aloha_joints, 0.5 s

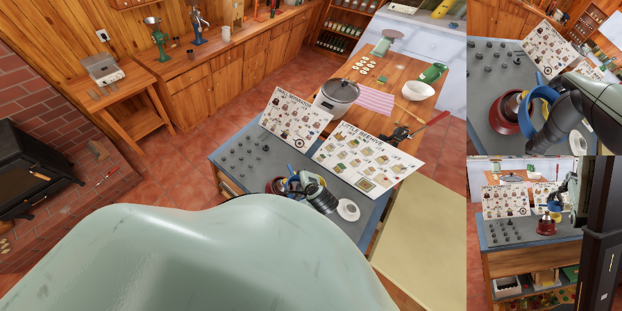R joints 27 -5 131 20 -94 -28, 465 -103 221, 0 -1 -100, 99 14 0, 115, tips 19 -13 146, 28 130 145, 6 128 149, -16 124 146. Torso joints 784. Base. Camera 89 34 940, 45 26 -85, 50 -87 0
[0.478, -0.087, 2.290, 0.354, -1.646, -0.495, 1.00, 0.019, -0.013, 0.146, 0.028, 0.130, 0.145, 0.006, 0.128, 0.149, -0.016, 0.124, 0.146, 0.784, 0.000, 0.000, 0.000]

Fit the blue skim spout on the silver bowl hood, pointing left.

[0.462, -0.006, 2.203, 0.538, -1.768, -0.765, 0.94, 0.019, -0.001, 0.148, 0.027, 0.120, 0.149, 0.005, 0.117, 0.150, -0.016, 0.122, 0.146, 0.784, 0.000, 0.000, 0.000]
